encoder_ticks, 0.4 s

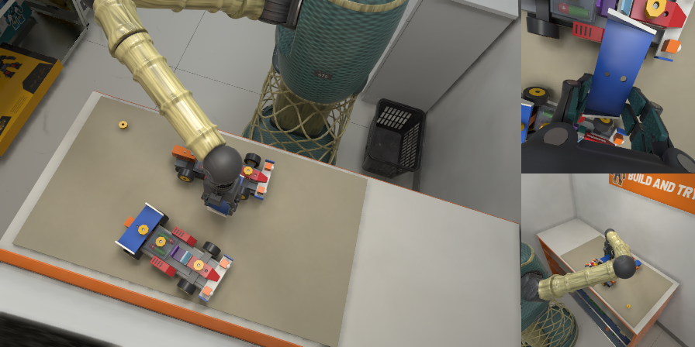R joints 124 43 56 110 -71 -73 63, 699 -188 138, 1 0 -100, 11 99 0, 57. Torso joints 604. Base. Camera 1020 -96 1083, -42 -1 -91, -26 96 11
3455,2539,2679,3302,1244,1218,2764,57,604,0,0,2048

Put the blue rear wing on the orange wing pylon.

3508,2668,2644,3392,1208,1183,2711,47,602,0,0,2048
